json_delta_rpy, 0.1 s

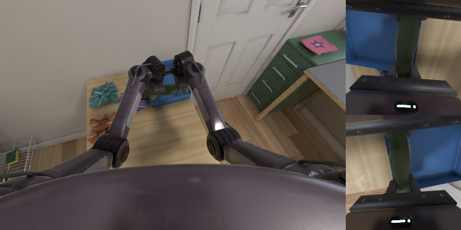R 624 -51 861, 16 8 -98, 96 23 18, 29. L 599 55 860, 18 1 -98, -96 -22 -18, 29. Base. Camera 123 -3 1454, 49 -2 -87, -4 -100 0

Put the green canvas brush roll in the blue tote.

{"right": {"position": {"x": 10.1, "y": -0.7, "z": -0.7}, "rotation": {"roll": 0.0, "pitch": 0.2, "yaw": 0.1}, "grip": 0.25}, "left": {"position": {"x": 9.9, "y": 0.4, "z": -0.4}, "rotation": {"roll": -0.4, "pitch": 0.2, "yaw": 0.3}, "grip": 0.25}}
